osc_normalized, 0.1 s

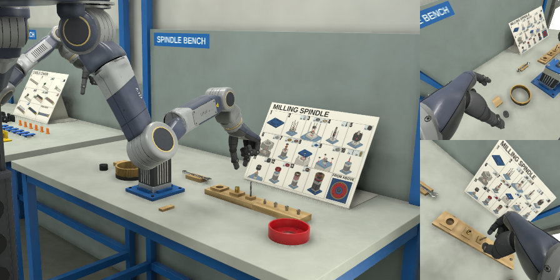R 548 -281 983, 0 0 -100, 100 1 0, 12, tips 15 28 125, 15 66 125, 6 43 74, -10 41 66, -22 39 59. L 464 350 1151, -9 -33 -94, -97 26 0, 96, tips 15 8 124, 24 -102 126, 6 -102 125, -10 -40 66, -21 -40 59. Base. Camera -551 -1220 1382, 70 68 -22, 70 -71 1

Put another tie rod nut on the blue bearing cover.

[0.031, -0.131, -0.049, 0.000, 0.000, 0.000, 0.76, 0.000, 0.000, 0.000, 0.000, 0.000, 0.000, 0.000, 0.000, 0.000, 0.000, 0.000, 0.000, 0.000, 0.000, 0.000, 0.000, -0.002, 0.000, 0.000, 0.000, 0.000, -0.98, 0.000, 0.000, 0.000, 0.000, 0.000, 0.000, 0.000, 0.000, 0.000, 0.000, 0.000, 0.000, 0.000, 0.000, 0.000, 0.000, 0.000, 0.000]
